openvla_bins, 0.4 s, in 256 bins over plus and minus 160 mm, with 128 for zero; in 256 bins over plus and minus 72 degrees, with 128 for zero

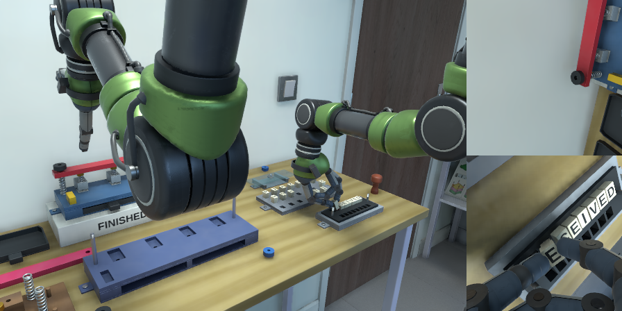R 250 119 946, 52 80 32, 85 -52 -7, 0, tips 0 -4 144, 12 19 147, -12 -21 98. L -315 -91 736, -49 28 82, 30 94 -14, 126, tips 0 75 145, 12 -74 147, -12 -74 147. Base. Camera 471, 2 -94 -34

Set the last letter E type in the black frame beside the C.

134 130 127 133 119 154 0 128 128 128 128 128 128 128 128 128 128 128 128 128 128 128 255 128 128 128 128 128 128 128 128 128 128 128 128
